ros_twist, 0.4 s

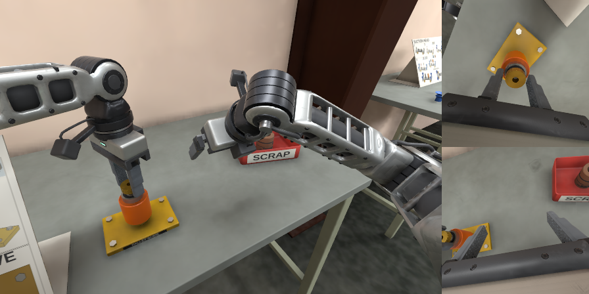R 457 -257 165, 69 -6 -72, -8 -100 0, 110. L 493 -69 119, 0 0 -100, 93 36 0, 43. Base. Camera 116 -48 414, 72 -45 -53, -53 -85 0

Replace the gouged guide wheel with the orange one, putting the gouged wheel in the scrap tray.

right_twist: {linear: {x: 0.000, y: 0.000, z: 0.000}, angular: {x: 0.00, y: 0.00, z: 0.00}}
right_gripper: {position: 0.110}
left_twist: {linear: {x: 0.000, y: 0.000, z: 0.001}, angular: {x: 0.00, y: 0.00, z: 2.00}}
left_gripper: {position: 0.043}
cmd_vel: {linear: {x: 0.000, y: 0.000}, angular: {z: 0.000}}
